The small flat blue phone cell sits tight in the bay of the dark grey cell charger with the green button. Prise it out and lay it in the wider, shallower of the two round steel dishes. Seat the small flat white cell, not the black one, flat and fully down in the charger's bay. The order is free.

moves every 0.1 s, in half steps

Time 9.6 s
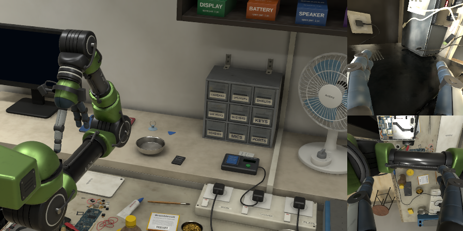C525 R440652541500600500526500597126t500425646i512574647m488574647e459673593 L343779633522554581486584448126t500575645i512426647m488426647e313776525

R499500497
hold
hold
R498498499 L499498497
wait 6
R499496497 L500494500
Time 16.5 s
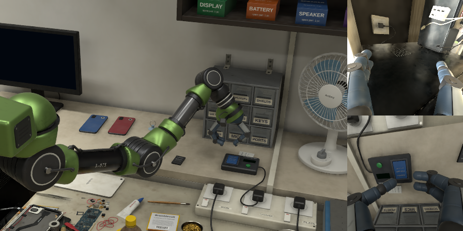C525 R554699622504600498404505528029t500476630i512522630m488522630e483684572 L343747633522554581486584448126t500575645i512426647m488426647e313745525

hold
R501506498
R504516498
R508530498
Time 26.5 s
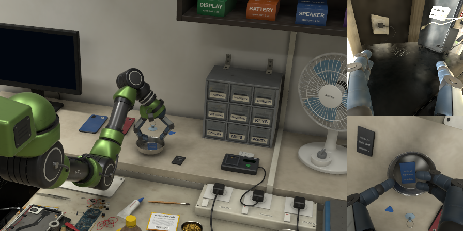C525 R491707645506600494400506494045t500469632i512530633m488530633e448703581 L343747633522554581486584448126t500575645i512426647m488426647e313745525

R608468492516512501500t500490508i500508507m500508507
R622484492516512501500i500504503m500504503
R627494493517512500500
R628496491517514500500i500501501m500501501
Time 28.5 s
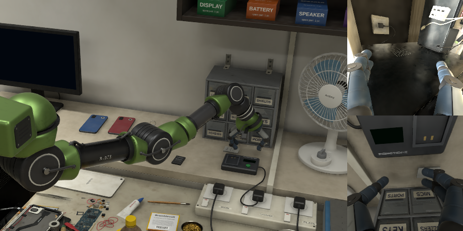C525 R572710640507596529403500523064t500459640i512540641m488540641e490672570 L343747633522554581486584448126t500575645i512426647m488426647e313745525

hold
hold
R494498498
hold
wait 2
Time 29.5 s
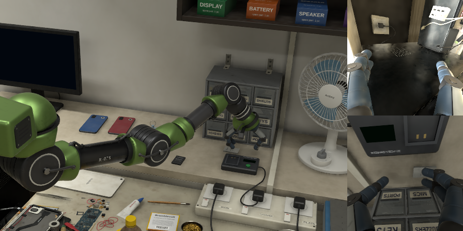C525 R569710642507596528403500523064t500459640i512540641m488540641e488674571 L343747633522554581486584448126t500575645i512426647m488426647e313745525

R448500530
R447504531
R456508525
R469516517
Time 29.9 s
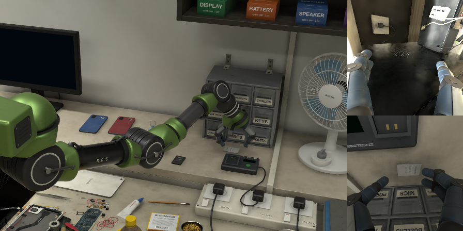C525 R561711648507596529403500523064t500459640i512540641m488540641e484678574 L343747633522554581486584448126t500575645i512426647m488426647e313745525

R482518509
R491514503
R496508499
hold
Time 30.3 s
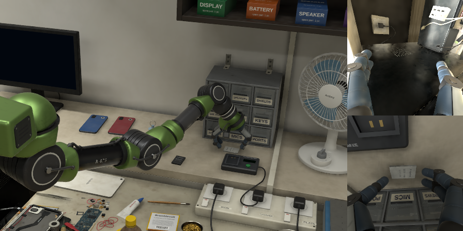C525 R559714649507596528403500523064t500459640i512540641m488540641e482680574 L343747633522554581486584448126t500575645i512426647m488426647e313745525

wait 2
Rt500502501i500498501m500498501
hold
Rt500502501
Rt500502501i500498501m500498501
Rt500502501
Rt500502501i500498501m500498501
Rt500502501
Rt500502501i500498501m500498501
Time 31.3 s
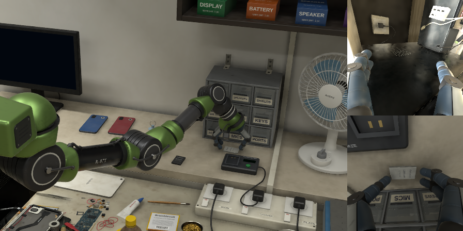C525 R559714649507596528403500523056t500463643i512536643m488536643e482680574 L343747633522554581486584448126t500575645i512426647m488426647e313745525

Rt500502501
Rt500502501i500498501m500498501
Rt500502501i500498501m500498501
Rt500502501
Rt500502501i500498501m500498501
Rt500502501i500498501m500498501
R503498499502500504500t500502501
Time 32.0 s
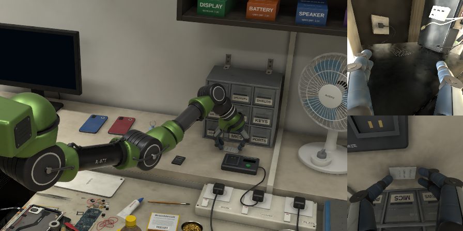C525 R559714649507596528403500523049t500467644i512533645m488533645e482680574 L343747633522554581486584448126t500575645i512426647m488426647e313745525

R504500501503500507500t500502501i500498501m500498501
R506500499503500509500t500502501i500498501m500498501
R503502499t500502501
R500504500t500502501i500498501m500498501
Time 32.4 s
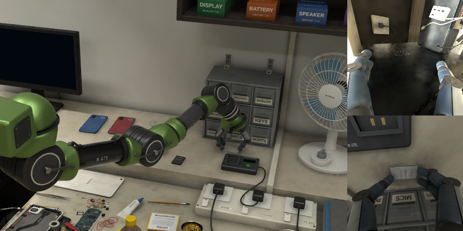C525 R560714650503595530403496523045t500469646i512532646m488531646e484676574 L343747633522554581486584448126t500575645i512426647m488426647e313745525

R497506501501500503500t500502501
Rt500502501m500498501
Ri500498501
Rm500498501
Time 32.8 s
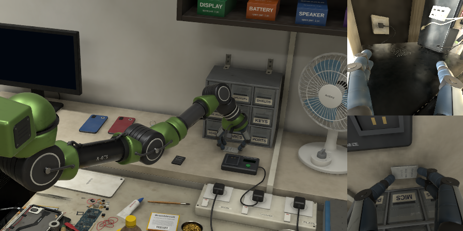C525 R560714650502595530403495523043t500470647i512532648m488529648e484675574 L343747633522554581486584448126t500575645i512426647m488426647e313745525

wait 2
Rt500505500m500498501
Ri500498501
Rt500503500
R496508499m500498501
Rm500497500
Rm500497500
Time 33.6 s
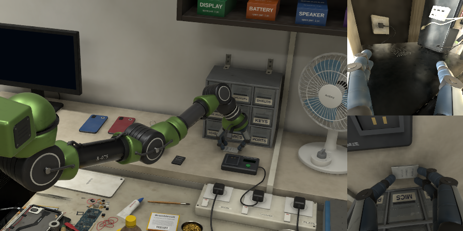C525 R560714650502595530403495523040t500472647i512532648m488525649e485674574 L343747633522554581486584448126t500575645i512426647m488426647e313745525

Rm500496500
hold
hold
R494508498500506500500
